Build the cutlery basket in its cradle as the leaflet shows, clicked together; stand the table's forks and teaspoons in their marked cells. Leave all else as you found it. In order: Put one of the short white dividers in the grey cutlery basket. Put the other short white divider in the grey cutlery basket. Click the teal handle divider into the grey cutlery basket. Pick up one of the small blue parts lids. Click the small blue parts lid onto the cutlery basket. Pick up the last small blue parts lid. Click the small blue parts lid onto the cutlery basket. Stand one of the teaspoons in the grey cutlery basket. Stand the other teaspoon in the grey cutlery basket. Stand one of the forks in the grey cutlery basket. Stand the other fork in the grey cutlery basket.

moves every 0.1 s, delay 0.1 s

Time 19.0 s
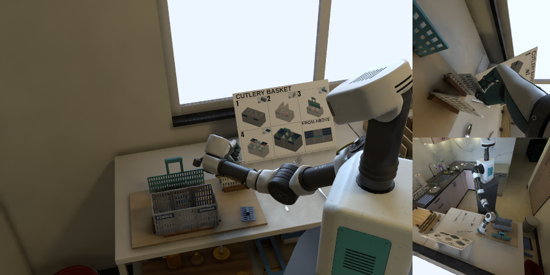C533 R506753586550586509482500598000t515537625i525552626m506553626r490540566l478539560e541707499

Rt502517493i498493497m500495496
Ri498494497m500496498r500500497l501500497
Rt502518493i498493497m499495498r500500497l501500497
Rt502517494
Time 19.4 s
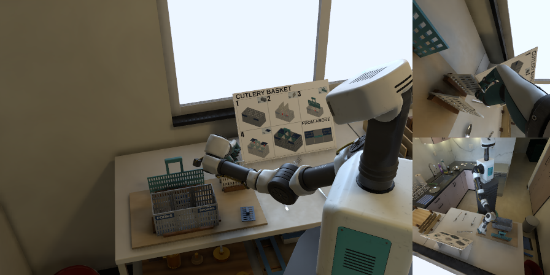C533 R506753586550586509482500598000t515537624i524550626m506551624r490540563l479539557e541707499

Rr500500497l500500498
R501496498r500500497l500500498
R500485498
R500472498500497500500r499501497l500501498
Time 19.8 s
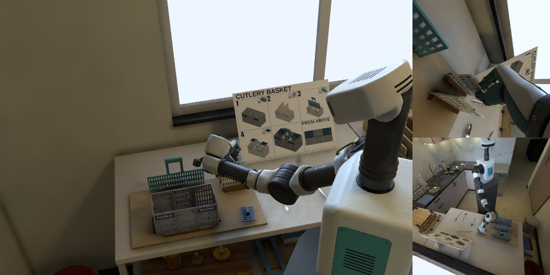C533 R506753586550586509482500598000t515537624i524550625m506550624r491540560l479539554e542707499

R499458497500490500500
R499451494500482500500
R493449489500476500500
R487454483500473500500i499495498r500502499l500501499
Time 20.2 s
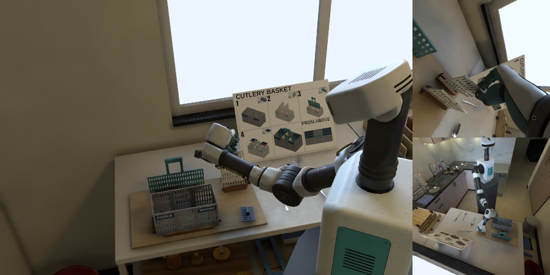C533 R505738586548586516469500595000t515537625i523549625m506551625r490541557l479540552e546710499

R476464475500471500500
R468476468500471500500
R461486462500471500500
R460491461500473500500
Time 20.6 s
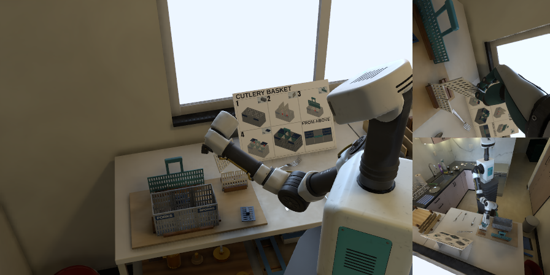C533 R496723577537586534434500575000t515537624i524548625m506552625r490542556l478541551e548713496

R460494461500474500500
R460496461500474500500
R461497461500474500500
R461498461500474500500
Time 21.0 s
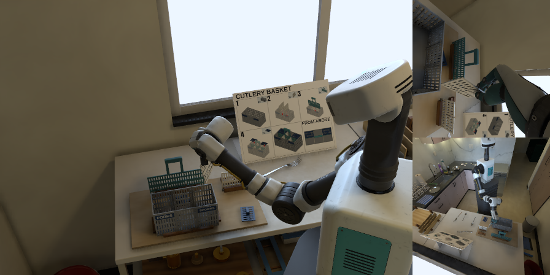C533 R478721562522586546410500544000t515537624i524548625m506552625r490543556l478541551e542716486

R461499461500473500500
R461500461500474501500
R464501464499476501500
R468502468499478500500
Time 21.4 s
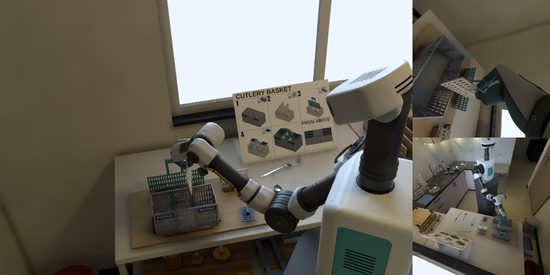C533 R460721546504586551400500507000t515537624i524548625m506552625r490543556l478541551e536715478

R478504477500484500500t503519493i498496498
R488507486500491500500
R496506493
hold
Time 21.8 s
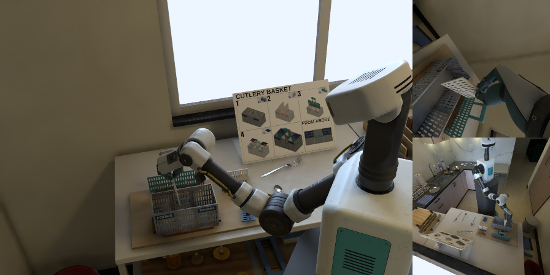C533 R449724537492586550401501483000t514537624i523549625m506552625r490543556l478541551e532713475

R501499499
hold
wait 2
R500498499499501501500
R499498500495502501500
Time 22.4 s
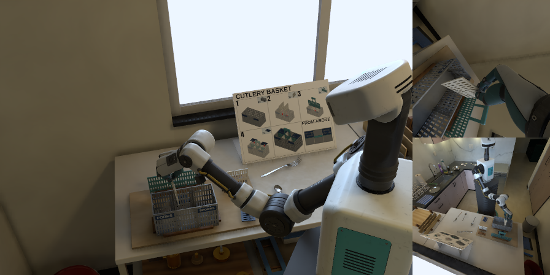C533 R449725536491586550402500483000t514537624i523549625m506552625r490543556l478541551e532714474

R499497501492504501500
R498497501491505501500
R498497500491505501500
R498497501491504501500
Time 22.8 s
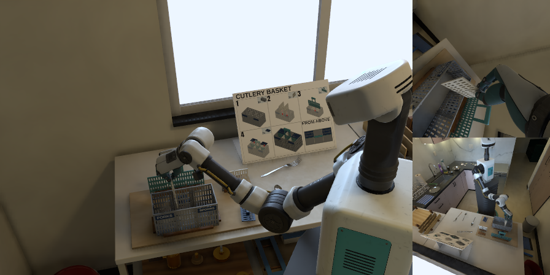C533 R448725537492591541401497488000t514537624i523549625m506552625r490543556l478541551e532712477

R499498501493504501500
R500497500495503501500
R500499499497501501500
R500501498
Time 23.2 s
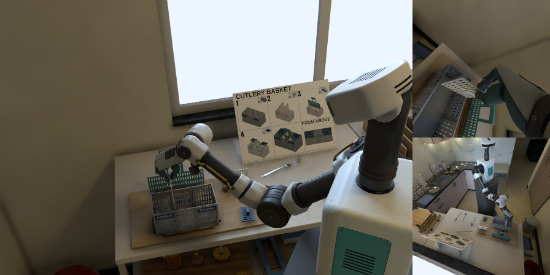C533 R447725537493594532400495494000t514537624i523549625m506552625r490543556l478541551e531710480

R501503498
R501504498
R500504499
R500504499
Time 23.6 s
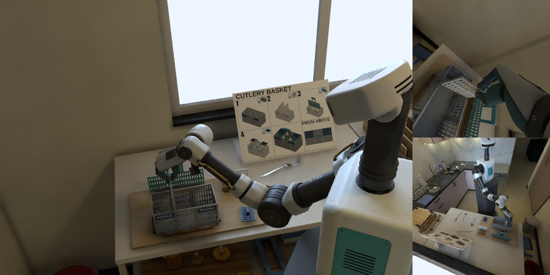C533 R447726537492595531400494494000t514537624i523549625m506552625r490543556l478541551e532711480

R501503499i500497499m500495498
R501503499
R501503499
hold
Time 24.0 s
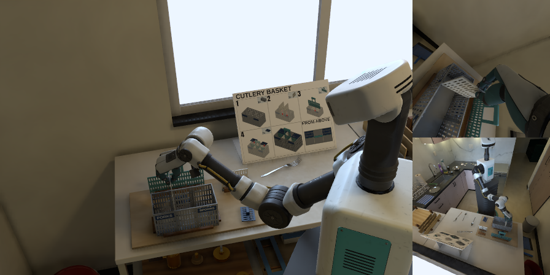C533 R447729537492595531400494494000t515538624i524549625m506552625r490543556l478541551e532711480

R500499498
hold
hold
R501506499
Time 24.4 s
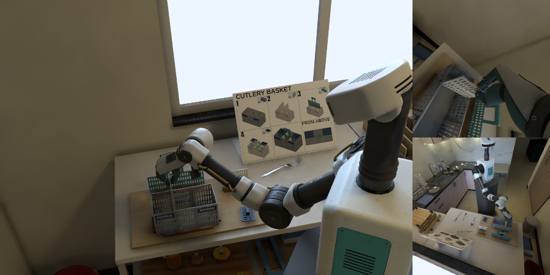C533 R447729537492595531400494494000t515538624i524550625m506552625r490543556l478541551e532712480

R501515499
R501519498
R500515498t503519493i498495498m500494497
R500508498
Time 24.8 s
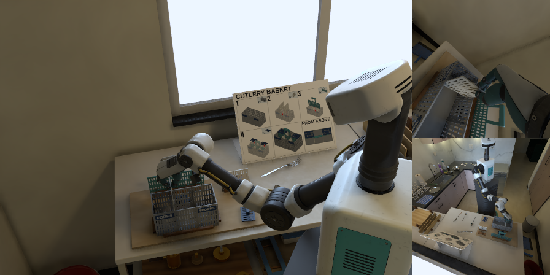C533 R447735537492595531400494494000t515538624i524550626m506552625r490543556l478541551e534713479

hold
hold
hold
R501499498503499500500t503516494i499497499m499495497
R502500497506498499500t503514495i500498499m499496498
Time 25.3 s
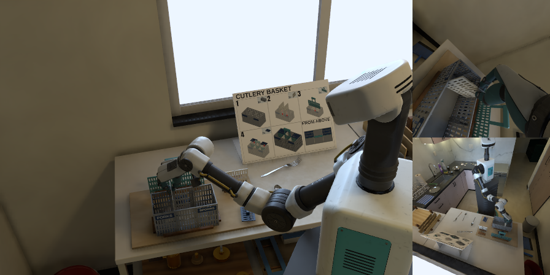C533 R447737537492595531400494494000t515538624i524550625m507552625r490543556l478541551e534714479

R502502496508496499500t502512496i500499499
R502502495510495499500t502511497m500497499
R502503495510495499500t502510497
R503503495509495499500
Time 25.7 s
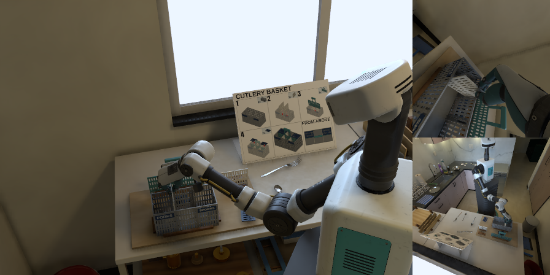C533 R448738537492591541401496488000t515537625i524550626m506552625r490543556l478541551e535716476

R502502496507496499500t501509497r500500501l500500501
R502501497505498499500
hold
Rt501509497m500499499r500500501l501500501
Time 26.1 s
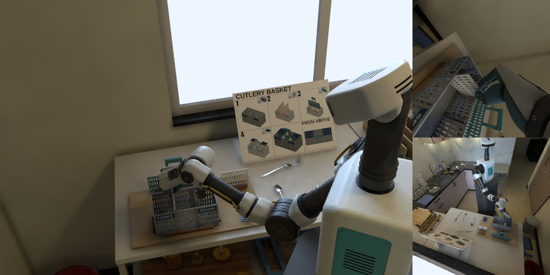C533 R448740536491587549402499483000t515537625i524550626m506552625r490542557l478541552e536717472

hold
hold
R501508498
R501517498
R502522498
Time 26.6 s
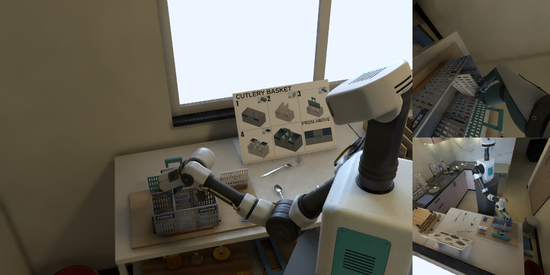C533 R448742536491586550402499483000t515537625i524550626m507552625r490542558l479541553e536718472

R502521499
R502518499
R502513498
R502507498
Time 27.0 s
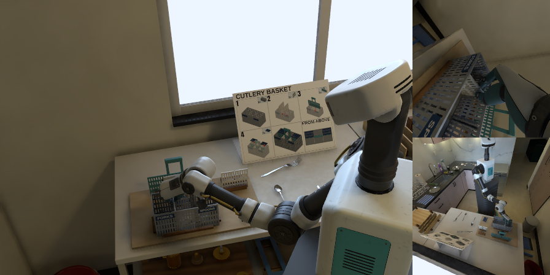C533 R448750536491586550402499483000t515537625i524550626m507552625r490542558l479541553e538719471

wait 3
R502499498t501504499i500499500
R502498498t501500500i500501500m500500501
Rt500498500i500502501m500502500
R501495498t500496500i500504501m500504500
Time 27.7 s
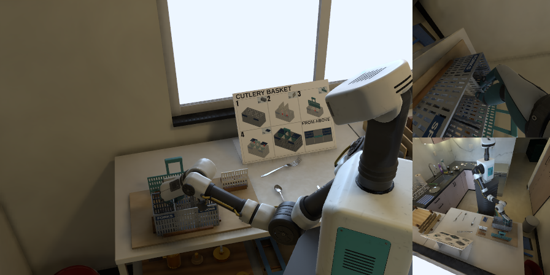C533 R448751536491586550402499483000t515537625i524551626m507553626r490542558l479541553e538719471

R501485498500501500500t500490500i500513500m500511499r500500502l500499502
R502472500500505500500t500490500i501519499m500513500r500500503
R508468504501514499500t500494500i500517499r500498506l501498503
R516472510502523498500i499506499l501498503
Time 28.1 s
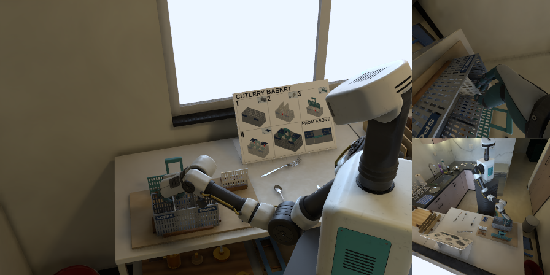C533 R449746536492586550401500485019t515528625i524562626m507562625r490542560l478540554e537719471

R526483517503528498500l501498503
R534491523504530498500r500500502l500500502
R540497527503530497500i500498500r500500502
R542499528503530497500l500500501
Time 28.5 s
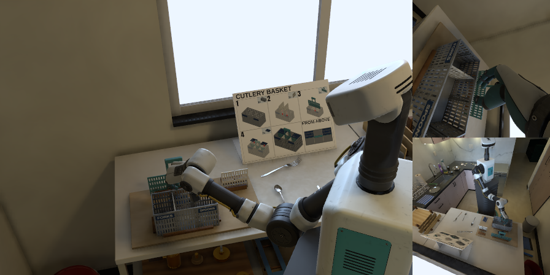C533 R459738543514584552403502522026t515526625i523568625m507567625r490540565l479538558e537719469

R542499529503530498500l500500501
R541499529504531498500l500500501
R541498528504530497500
R541499528503530497500
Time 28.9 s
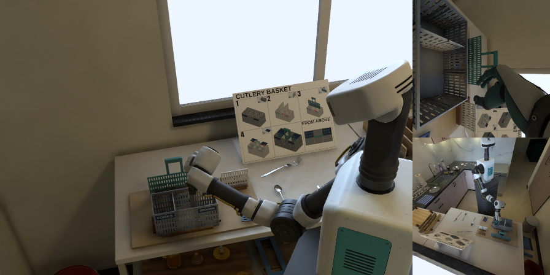C533 R478738555537582544421503562026t515526625i523567626m507567625r490540566l479539559e540719475

R541500529503530498500
R541502529503530498500
R539506527503528497500
R533509522502524498500
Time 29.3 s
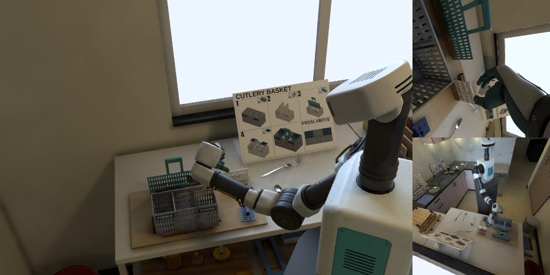C533 R496739567556579526455502590026t515526625i523567626m507567625r490540566l479539559e541716485

R523510515502517499500
R514510508501511499500
R506506502501505499500
hold
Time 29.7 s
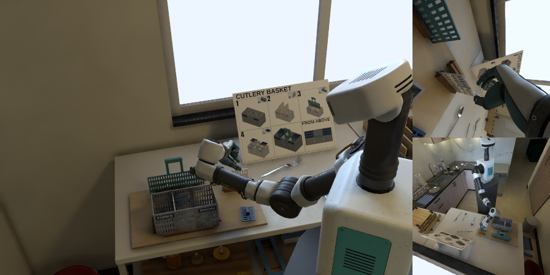C533 R507744573563577512481501598026t515526625i523567626m507567625r490540566l479539559e541712491

R500498498
hold
R501500499t500506500i500494500m500495500
R501508498501500500500
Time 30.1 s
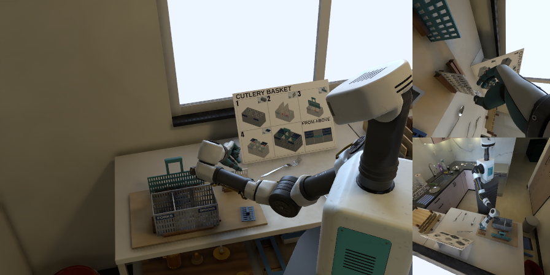C533 R508745573563577511482500598026t515526625i523567626m507567625r490540566l479539559e541712491

R501516497503500501500t500506500i500494500m500495500
R501518496503500501500t500505500i500494500m500495500
R501514496503500500500t500505500i500494500m500495500
R501507497t500505500i500494500m500494500
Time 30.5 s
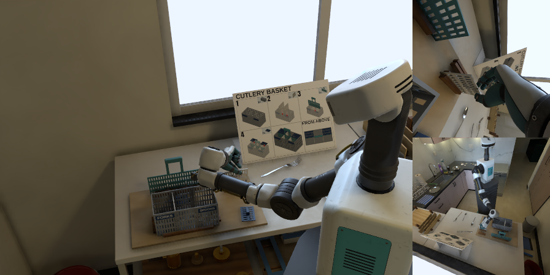C533 R508751573563577513482497598012t515533625i524560626m507561626r490540566l479539559e542714490

Rt500506500i500494500m500494500
Rt500505500i500494500m500494500
Rt500504499i500497499m500497499
Rt501507497i499495498m499497498r500500499
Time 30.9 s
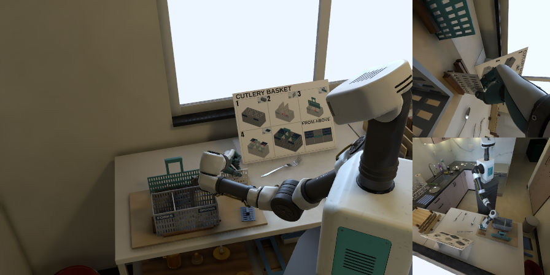C533 R508753573563576514482496598001t515539625i524554627m507554626r490540566l479539559e542714489

Rt501513495i498493497m499495497r500500497l501501498
Rt502516493i497491496m499493496
Rt502515494r500500497l501500497
Rt502516494i498490496r500500497l500500498
